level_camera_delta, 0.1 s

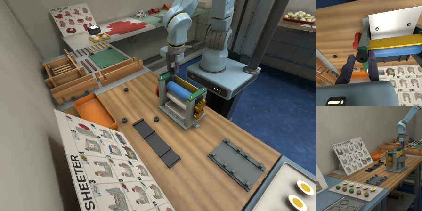R 56 343 567, -1 100 1, 68 1 -73, 34. Base. Camera 539, -4 70 71, 100 6 0

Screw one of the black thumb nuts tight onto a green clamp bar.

R504500506500448500500 B500500500
